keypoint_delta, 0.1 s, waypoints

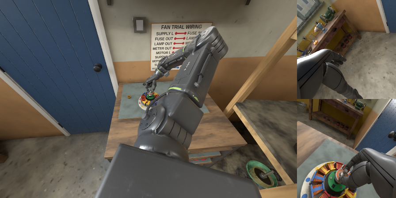R 14 436 546, -1 97 -26, -100 0 2, 4, tips 13 27 104, 13 51 104, 5 37 55, -8 34 50, -18 33 45. L -505 338 -221, 0 100 0, 97 0 -26, 81, tips 13 10 103, 18 -89 104, 3 -90 105, -11 -90 102, -24 -88 86. Base. Head -75 43. Camera 1405, 0 68 73, 100 0 0

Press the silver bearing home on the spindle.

R499498499511499500490500500t500491500i500510501m500499504r500500502l500500503 L500500499501500501501500501 B500500501 E505500
